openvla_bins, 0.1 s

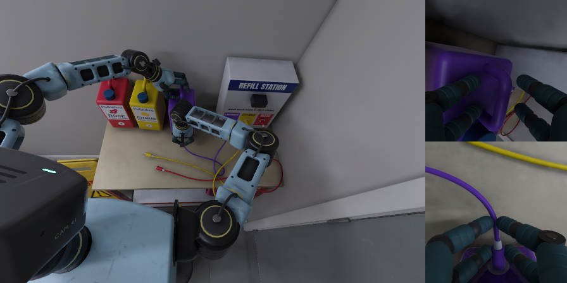R -134 -7 880, -11 45 89, -99 -1 -12, 2, tips 19 -10 130, 19 8 129, -19 15 131, -19 -11 131. L -128 -209 783, 52 19 84, 80 -46 -39, 37, tips 19 30 131, 19 -24 130, -19 -24 130, -19 30 131. Base. Camera 841, 11 -45 -89

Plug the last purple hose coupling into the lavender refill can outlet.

129 131 127 128 128 128 0 128 127 128 128 128 128 128 128 128 128 128 128 129 126 123 128 128 128 107 128 128 128 128 126 128 128 126 128 128 128 128 128 128 128
